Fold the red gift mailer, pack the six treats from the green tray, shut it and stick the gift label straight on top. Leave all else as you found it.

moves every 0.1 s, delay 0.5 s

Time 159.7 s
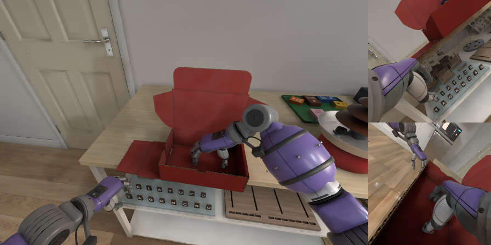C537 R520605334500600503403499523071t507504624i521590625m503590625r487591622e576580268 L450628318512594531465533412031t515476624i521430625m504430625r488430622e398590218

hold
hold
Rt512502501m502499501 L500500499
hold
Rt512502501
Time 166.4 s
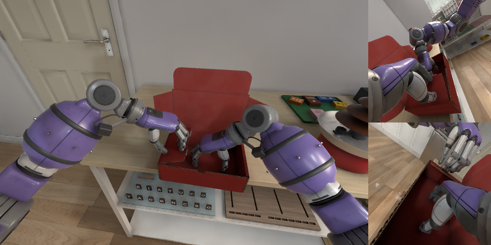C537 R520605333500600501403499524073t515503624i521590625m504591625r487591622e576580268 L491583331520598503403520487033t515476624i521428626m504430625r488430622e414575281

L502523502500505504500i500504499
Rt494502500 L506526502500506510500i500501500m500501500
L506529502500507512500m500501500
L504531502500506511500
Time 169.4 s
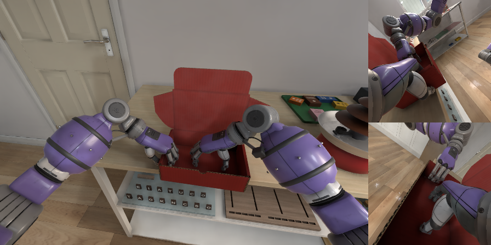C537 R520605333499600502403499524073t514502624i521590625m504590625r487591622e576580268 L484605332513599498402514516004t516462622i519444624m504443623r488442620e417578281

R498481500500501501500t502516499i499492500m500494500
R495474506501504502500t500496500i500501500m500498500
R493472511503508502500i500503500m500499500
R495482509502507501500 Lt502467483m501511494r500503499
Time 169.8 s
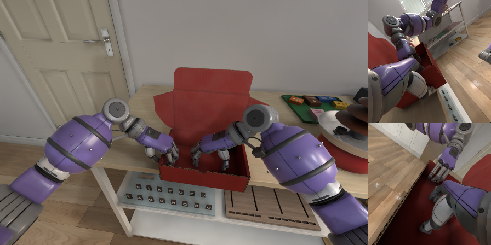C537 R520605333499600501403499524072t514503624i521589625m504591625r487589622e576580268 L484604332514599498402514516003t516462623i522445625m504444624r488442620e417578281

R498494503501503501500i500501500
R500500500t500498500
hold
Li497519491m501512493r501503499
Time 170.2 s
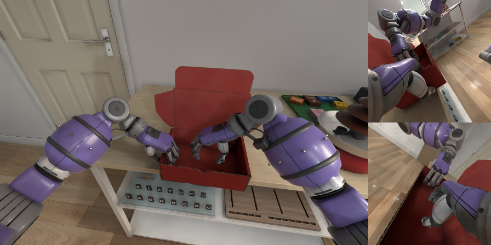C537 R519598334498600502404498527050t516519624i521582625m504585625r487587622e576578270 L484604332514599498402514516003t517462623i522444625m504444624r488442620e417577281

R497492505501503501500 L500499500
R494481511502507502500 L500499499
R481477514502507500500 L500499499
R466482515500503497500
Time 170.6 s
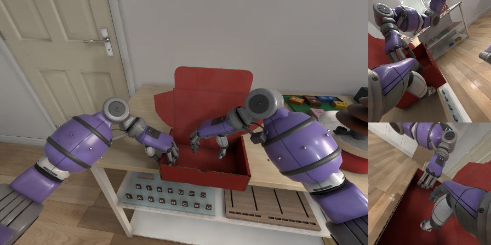C537 R518593336497600505406496533062t515508624i521585625m504585625r487587622e575577271 L484604332514599498402514516003t516462623i522445625m504444624r487443620e417577281

R457485515498501496500
R455486515498500496500
R468495510
R487507503500500499500
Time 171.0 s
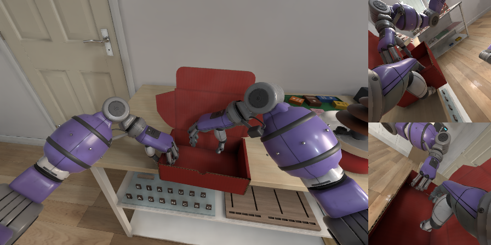C537 R516589338496600506407494537062t515508624i521585625m504585625r487587622e574576272 L484604332514599498402514515003t517463623i527446624m505444623r488442620e417577281

R499509500 Li492519490m500513492r500505498
R501505500
R500501500501500500500
hold
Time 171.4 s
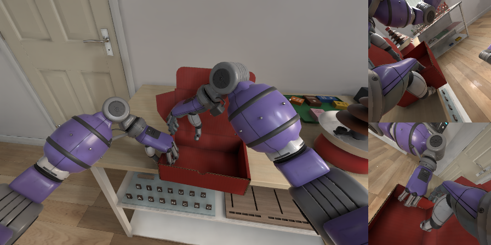C537 R498582345502600504408500540062t515508624i521585625m504585625r487587622e560567282 L484604332514599498402514515003t517463623i528446624m505444623r488442620e417577281

hold
hold
L500499500i498520490
L500498499
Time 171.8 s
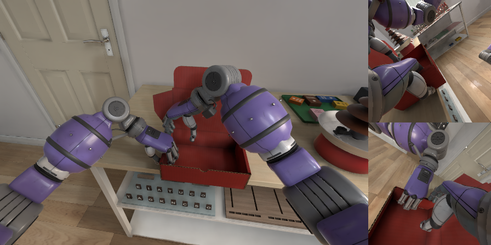C537 R497584346502600504408500540062t515508624i521585625m504585625r487587622e558567283 L484604332514599498402514516003t516463623i522444625m505444623r488443620e417577281

hold
hold
hold
R499501501500499500500 L500501500500499502500
R499501501500498500500 L500502500501498504500
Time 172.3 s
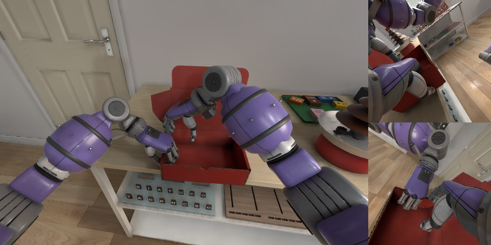C537 R497585346502600505408500540062t515508624i521585625m504585625r487587622e558567282 L484603332514599498402514515003t516463623i523444625m505445623r488445620e417577281

R498501501500497500500 L501502500501498504500i495521490m500513492
R499502501500497500500 L501502500501498504500
R500504500 L501502499500498504500
R501506500 L501502500501498504500t503468484i500519491m503514491
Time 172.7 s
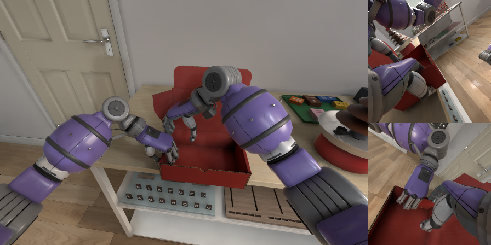C537 R497585346502600505408500540062t515508624i521585625m504585625r487587622e558567282 L484603332513599498402513515003t516463623i525445625m505445623r488444620e417577281

R502507500 L501502500501498503500
R502507500
R503507500 L500500500500500500500i503517493
R503508499
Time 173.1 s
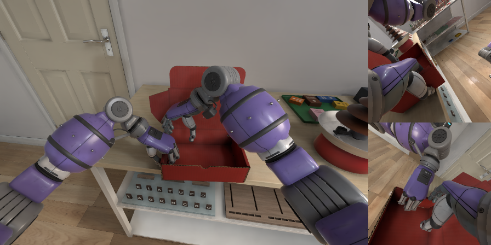C537 R496585346502600505407500536062t515508624i521585625m504585625r487587622e557566283 L484604332508600499401508513003t515463623i520444625m502445622r488445619e417577281

R503508499
R503506500 Li502519492
R502504500
Lt501468484i500520491
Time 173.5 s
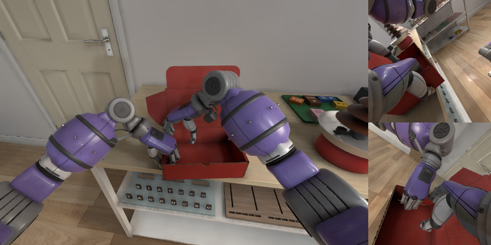C537 R497588346502600505407500536062t515508624i521585625m504585625r487587622e557568282 L485605332503600500401503510003t515463623i516444624m503446622r488446619e417576281

Li496521490r500500501
hold
L500501500i500519491r500501500
hold
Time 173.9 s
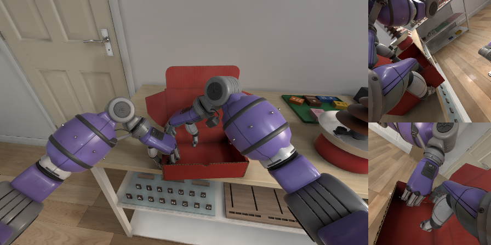C537 R498591346502600505407500536062t515508624i521585625m504585625r487587622e558569281 L485605332504600500401504511003t517463623i522444625m504446622r488446619e417576281

R500497500 Li496520490
R501486500
R501477500500499500500
R497483501500497500500 Li500518491r500502499
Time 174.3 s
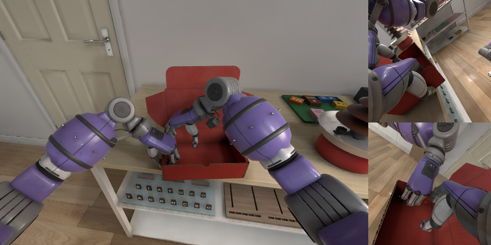C537 R498591346502600505407500536062t515508624i521585625m504585625r487587622e559570281 L485605332504600500401504511003t517463623i521444625m504446622r488446620e417576281

R491495502500495500500 Li502517492
R488500502500494500500
R489501502500495500500
R493501501500497500500
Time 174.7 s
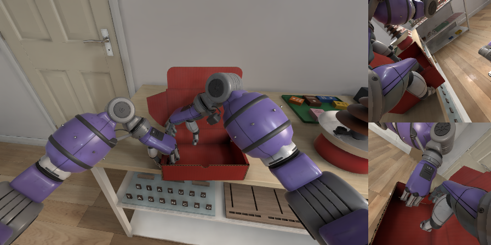C537 R498587346502600505407500536062t515508624i521585625m504585625r487587622e559569281 L485605332504600500401504510003t515463623i518445625m504446621r488446620e417577281

Lt500467483i498519491
hold
hold
Li502517492
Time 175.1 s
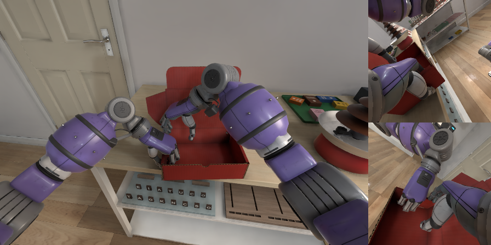C537 R495585347501600505404500529062t515508624i521585625m504585625r487587622e556565284 L485605332504600500401504511003t516463624i522445625m504446621r488447619e417576281

hold
R500502500
R501505501
R501507501
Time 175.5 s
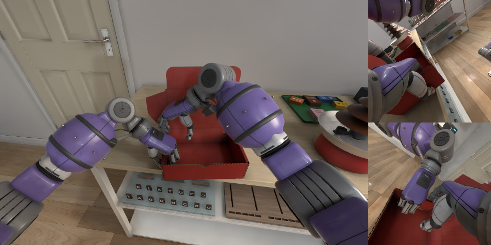C537 R494585347501600505404500527062t515508624i521585625m504585625r487587622e554564284 L485605332503600500401503511003t515463623i517445624m504446621r488447619e417577281

R502506501 Lt500468484
R502506500
R503508500
R503508500
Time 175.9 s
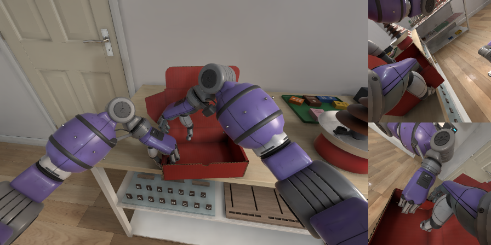C537 R494585347501600505404500527062t515508624i521585625m504585625r487587622e554565284 L485605332503600500401504511003t515463623i517444624m503446621r488447619e417576281

hold
R502508501
Ri500497501
hold
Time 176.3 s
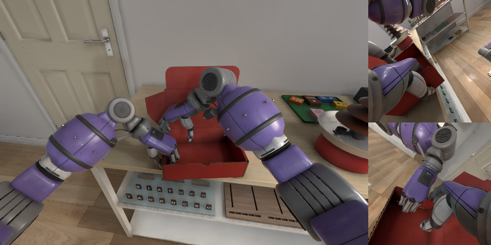C537 R494587347500600506404499527063t515508624i521586625m504585625r487587622e555566284 L485605332503600500401503511003t515463623i517444624m503446621r488447619e417577282

R502509500i500496501 Lt498475489i503513495m501511493
R503512500 Lt497482493i504509497m501508496r500500501
R504515500 Lt498485494i503506498m502506497r500499501
R504518501i500495500 Lt498488496i501505499m503504499
R504520501498501496500 Lt498489496i500505498m501503499r500499501
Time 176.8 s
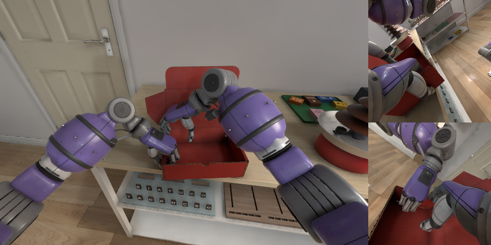C537 R494587347499600506404498527063t515508624i521587625m504585625r487587622e555566284 L485605332503600500401503511003t515463623i517444624m503446621r488447619e417577282

R505523501i499493500 Lt498491497i500506498m500502499r500499501
R505523500i499493501 Lt499492498m500502500
R505523500i499492501 L500501501i500505498m500501500
Ri499491502 Lt499492498
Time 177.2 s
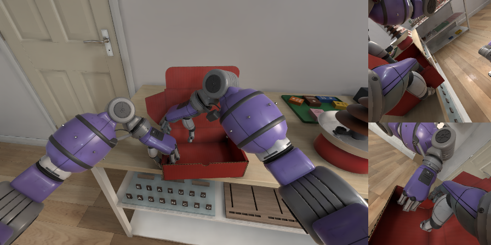C537 R495587347498600507404496527064t515508624i521588625m504585625r487587622e556567283 L484605332503600500401503510004t515463623i521443625m504446622r488446620e417577282

Ri499490502 Lt500493497
Ri499489502 Lt500493498
hold
Ri499487501
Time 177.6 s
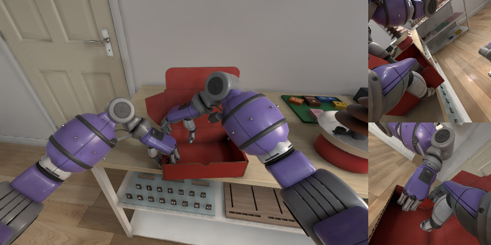C536 R495588348495600507404493527064t515508624i521589624m504585625r487587622e556568283 L484605332504600500401504510005t514464624i521443625m504445623r488445621e417577282

R503514501498501494500 Lt501484494i500509497m501504498r500501500
R501498500499500498500i499486501 Lt503474489i499515494m501507497r500503499
R503484498500500499500 Lt503471487i499518493m501508496
R509474495i500492500 Lr500503499
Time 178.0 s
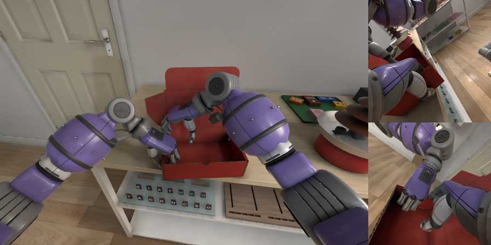C536 R495588348494600507404493527064t515508624i521589625m504585625r487587622e557568283 L484605332504600500401504510006t514464624i521443625m504445623r488445621e417577282

R517477493500503499500i500506499 Lm500509496
R525486494499508501500i501509499e523500495 Li499518492
R531494495498511501500i501508499e529503491
R533496495498512502500e528505489
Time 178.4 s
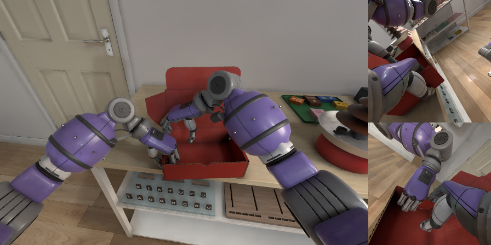C537 R495586347493600506404492527059t515508624i520579626m504585625r487587622e557568282 L485605332504600500401504511004t515463623i520443625m505445623r488446621e417576281

R532497495498512502500i500502500
R532496495498512502500
R532497495499513502500
R535499495500516502500
